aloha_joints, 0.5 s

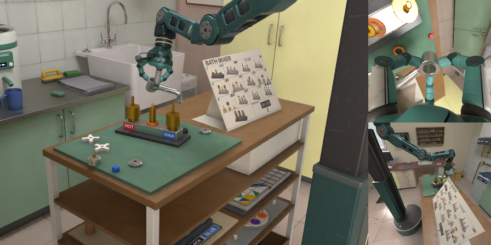R joints 9 52 46 19 -110 27, 670 -60 172, 41 -4 -91, 73 -58 35, 34, tips 0 -26 136, 22 13 135, -22 13 135. Torso joints 833. Base. Camera -417 900 568, 65 -68 -35, -71 -70 4
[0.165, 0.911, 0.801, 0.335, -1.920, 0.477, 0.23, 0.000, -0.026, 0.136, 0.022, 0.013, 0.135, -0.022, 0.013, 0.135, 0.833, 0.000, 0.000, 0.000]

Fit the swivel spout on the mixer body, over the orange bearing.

[0.170, 0.893, 0.846, 0.406, -1.925, 0.588, 0.13, 0.000, -0.010, 0.125, 0.001, 0.001, 0.120, -0.001, 0.001, 0.120, 0.833, 0.000, 0.000, -0.001]
